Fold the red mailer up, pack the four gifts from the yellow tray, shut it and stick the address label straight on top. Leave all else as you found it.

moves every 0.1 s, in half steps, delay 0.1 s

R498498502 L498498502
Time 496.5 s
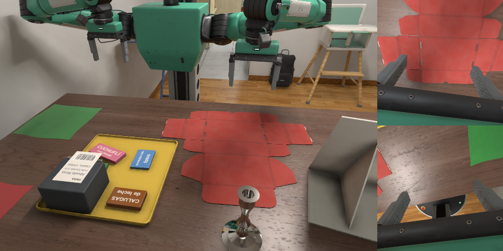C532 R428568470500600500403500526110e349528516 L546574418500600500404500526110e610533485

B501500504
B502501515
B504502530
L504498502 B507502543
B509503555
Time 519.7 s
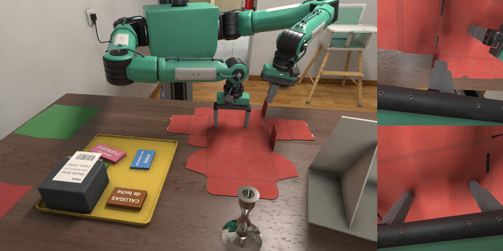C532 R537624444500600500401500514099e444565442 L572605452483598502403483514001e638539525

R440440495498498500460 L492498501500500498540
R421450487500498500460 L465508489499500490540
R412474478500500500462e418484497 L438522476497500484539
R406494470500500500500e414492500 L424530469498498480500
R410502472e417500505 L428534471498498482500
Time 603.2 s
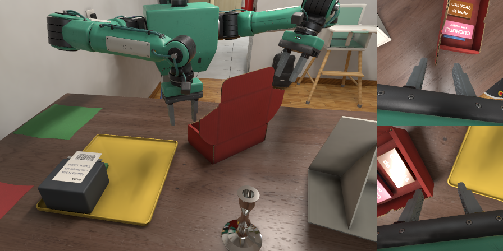C532 R492599411501600500405501470059e405537446 L572572427465591479447500585044e635540520

R396500469500518500500
R396500471500518500500e436506524
R396500469500516502500e439504527
R398498469500516500500e443508527
R396500469500516500500e447510527
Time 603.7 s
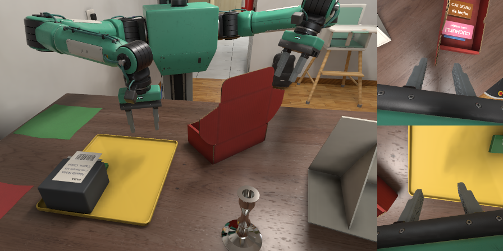C532 R463599402500600500401500485059e385539453 L572572427465591479447500585044e635540520

R394500468500516502500e451510528
R396500469500516502500e458512524
R398500471500516500500e462512523
R396500471500516500500e466510523
R422500477498512502500
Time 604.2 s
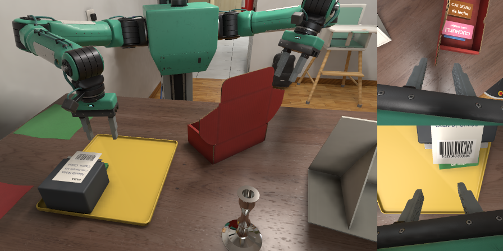C532 R434600393501600500400501501059e370542461 L572572427465591479447500585044e635540520

R465498491498506502500
R496496500500502500500
hold
hold
hold
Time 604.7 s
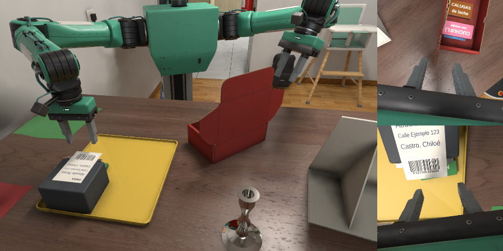C532 R424600390501600500400501507059e367543464 L572572427465591479447500585044e635540520

hold
R504498502
hold
hold
hold
R504526502500500500540
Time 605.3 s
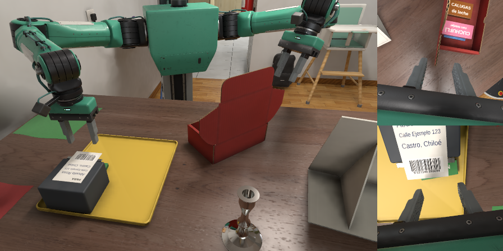C532 R424600390500600500400500507059e367543464 L572572427465591479447500585044e635540520

R510554503500498500540
R506570503500498500538
R502572502e507522491
R500562502
R500544502
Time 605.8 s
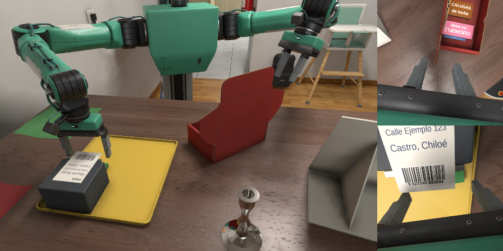C532 R426615390500600501400500506105e368548462 L572572427465591479447500585044e635540520

R500532502
R500522502
R500512502
R500502502
hold
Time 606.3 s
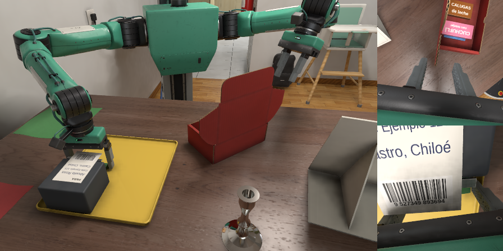C532 R426624390500600500400500506105e368551462 L572572427466591479447500585044e635540520

hold
hold
R500498502500500500483
hold
hold
hold
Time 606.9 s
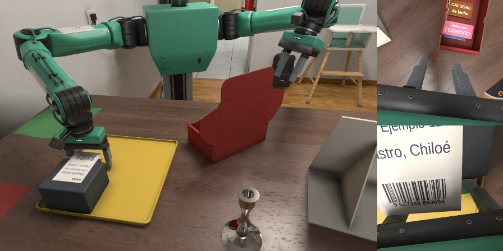C532 R426623390501600500400501506094e368551462 L572572427466591479447500585044e635540520

hold
R500498502500500502493
R502492504500500502504
R501470512
R502444520
R507428535
R518426544500498500500e489472513
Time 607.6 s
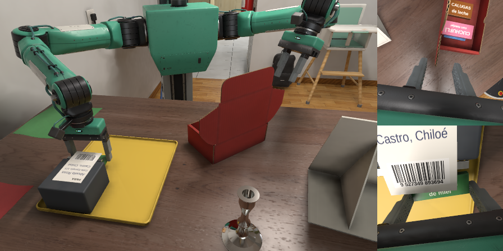C532 R426615393500600500400500506094e366549463 L572572427465591479447500585044e635540520

R551446541500492500500e510470497
R586466532500486500500
R604478527500484500500
R608478530500484498500
R602478531500484498500e562482463
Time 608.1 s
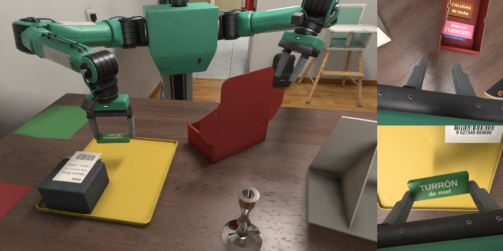C532 R446604402500600500400500496094e371543461 L572572427465591479447500585044e635540520

R602476529500482500500e567478464
R604474529500482500500e571482464
R604476529500484500500e573486466
R602478529500484498500e577488469
R604478529500484498500e581488471
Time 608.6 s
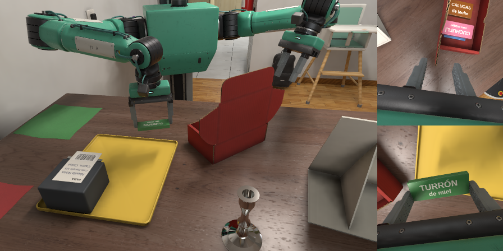C532 R474598410500600500402500480094e388538452 L572572427465591479447500585044e635540520

R604480529500482500500e587490474
R604484529500482500500e588492478
R604488529500484498500e590494482
R604490529500484498500e594498484
R604496529498482500500e595502488
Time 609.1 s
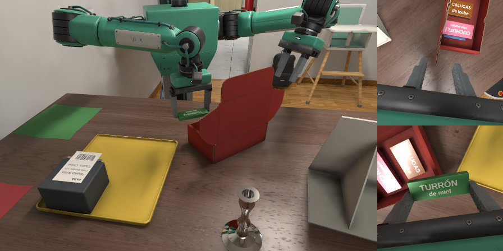C532 R504594418500600501407500464094e412534445 L572572427465591479447500585044e635540520

R604502529498482500500e599506493
R602508529500484498500e599510497
R598518529500484498500e596516501
R576540521498488498500e576526501
R553560515498492498500
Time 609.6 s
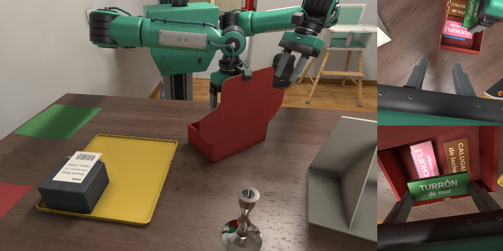C532 R532598426500600500414500449094e438535444 L572572427465591479447500585044e635540520

R526570506500496498500
R506572501500498500500
R498562500
R496544502
R496520502
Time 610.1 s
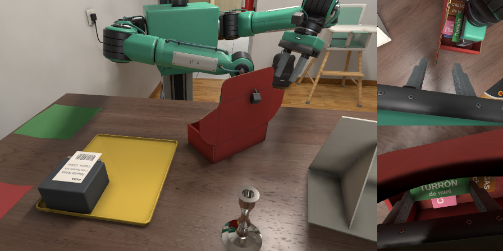C532 R537616426500600500415500447094e446546443 L572572427465591479447500585044e635540520

R498504502
R498498502
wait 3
R496498502e504498500
R494498501e502498500
hold
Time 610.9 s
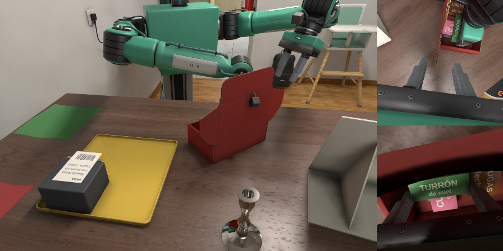C532 R537618426500600500415500447094e446547443 L572572427465591479447500585044e635540520

hold
hold
R498496502500500500510
R498498502500500500508
hold
hold
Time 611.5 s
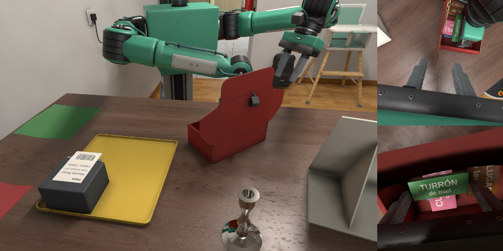C532 R537618426500600500415500447102e446547443 L572572427465591479447500585044e635540520

R498480502
R498446504
R491418505498496498500e486458505
R485406509499492494500e476454504
R469422509499480490500e452470500
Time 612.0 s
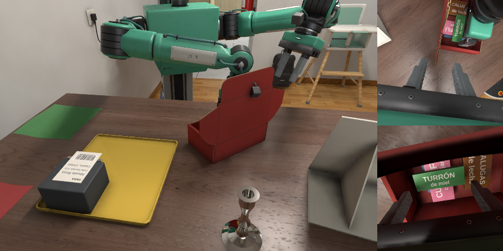C532 R536608427500600500416500446102e444542443 L572572427465591479447500585044e635540520

R449450507496464482500e416490494
R430470500494454475500e386512494
R415472488495446471500e369524500
R408474476495444471500e369534508
R405474461495446471500e378540515
